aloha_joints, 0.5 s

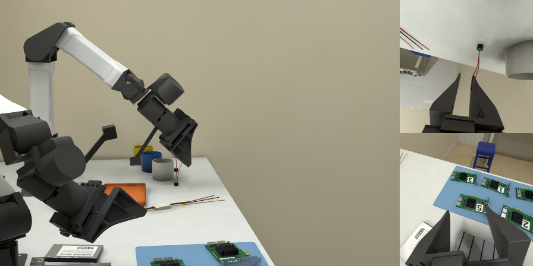R joints -47 -45 155 42 46 113, 290 -330 123, 74 23 -63, 44 -88 20, 75. L joints 13 1 125 10 108 18, 453 251 66, 71 15 -69, -21 98 0, 25. Camera 261 -1464 478, 13 97 -19, 99 -13 1
[0.223, 0.024, 2.187, 0.166, 1.881, 0.306, 0.33, -0.823, -0.780, 2.701, 0.730, 0.796, 1.967, 1.00]

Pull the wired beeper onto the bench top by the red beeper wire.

[0.253, -0.028, 2.187, 0.229, 1.898, 0.315, 1.00, -0.823, -0.780, 2.701, 0.730, 0.796, 1.967, 1.00]
